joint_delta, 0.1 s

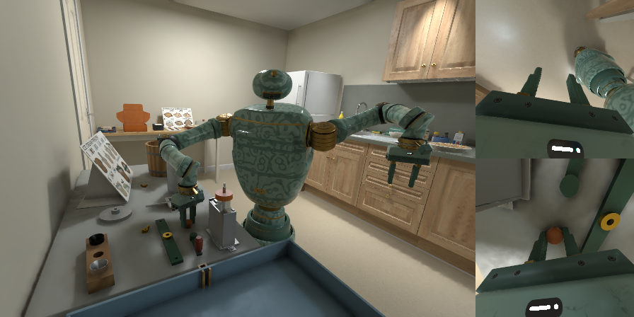R joints 86 29 -86 94 -139 105 129, 525 -121 782, 0 0 -100, 99 -12 0, 30. L joints 81 144 -66 131 143 -104 27, 166 525 984, 0 1 -100, 9 -100 -1, 50. Torso joints 222. Base. Camera 1072 386 1232, -84 -47 -26, -50 86 5

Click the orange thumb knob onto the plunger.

R514505503516502513503490 L501501500500500500499500 B500500500
